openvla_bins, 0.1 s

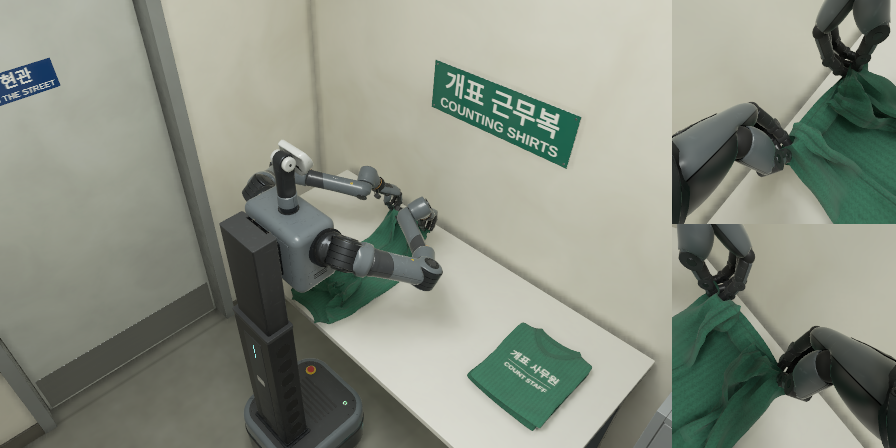R 360 15 2279, 4 74 67, 49 -60 63, 0, tips 17 44 120, 25 59 124, 6 58 124, -13 55 121. L 243 -70 2384, 7 74 67, -93 30 -23, 0, tips 17 -44 121, 25 -58 124, 6 -57 124, -13 -53 121. Base. Camera 1668, -4 -75 -65

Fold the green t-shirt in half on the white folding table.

123 124 119 131 128 126 0 128 128 128 128 128 128 128 128 128 128 128 128 123 124 119 129 130 126 0 128 128 128 128 128 128 128 128 128 128 128 128 128 128 128
